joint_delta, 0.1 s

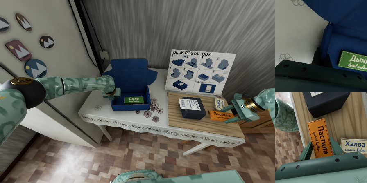R joints 5 46 26 86 112 -130 -43, 368 -531 822, 10 33 -94, 96 -29 0, 57. L joints 89 17 -115 69 93 -62 75, 594 115 773, 24 -1 -97, -6 -100 0, 9. Torso joints 302. Base. Head -6 49. Camera 158 -8 1335, 66 -6 -75, -10 -100 0

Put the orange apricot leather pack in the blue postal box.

R484557489560592483589494 L500499500497503498498491
